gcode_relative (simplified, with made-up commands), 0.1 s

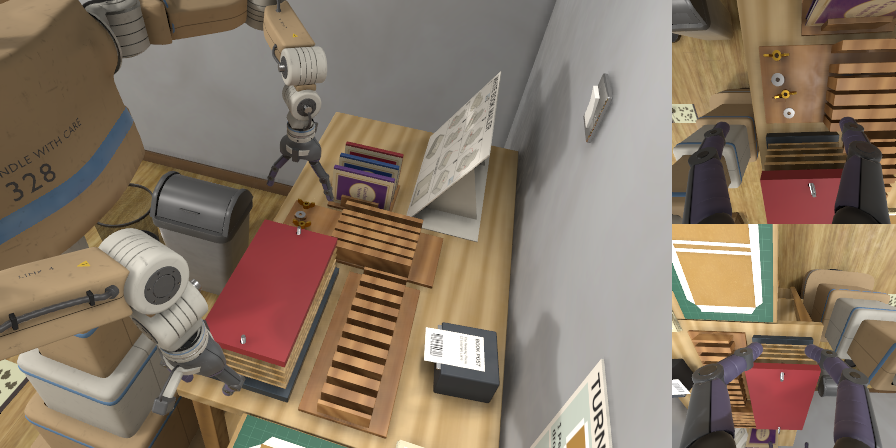R 414 -159 200, -1 16 -99, -100 -4 0, 49, tips 0 -33 146, 0 33 147. L 351 375 146, 0 0 -100, 100 4 0, 126, tips 0 74 146, 0 -74 147. Base. Camera 680 -473 914, -19 69 -69, 94 32 6

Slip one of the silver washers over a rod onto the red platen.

T1 G91 G1 X0.0 Y0.0 Z0.0 A0.0 B0.0 C0.0 S49.8
T2 G91 G1 X0.0 Y0.0 Z0.0 A0.0 B0.0 C0.0 S112.8
T2 M100 (thumb) 0.0 -5.7 -0.1
T2 M100 (index) 0.0 5.6 -0.1
